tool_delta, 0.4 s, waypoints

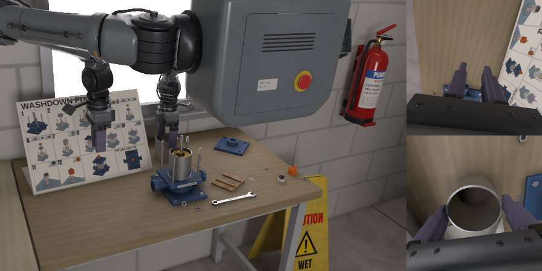R -80 707 1454, 0 100 0, 48 0 -88, 94. L -262 582 1120, 0 100 0, -48 0 88, 28. Base. Camera 1570, 4 42 91, 100 -9 0

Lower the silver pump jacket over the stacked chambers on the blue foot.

R501500500500500501483 L500500500
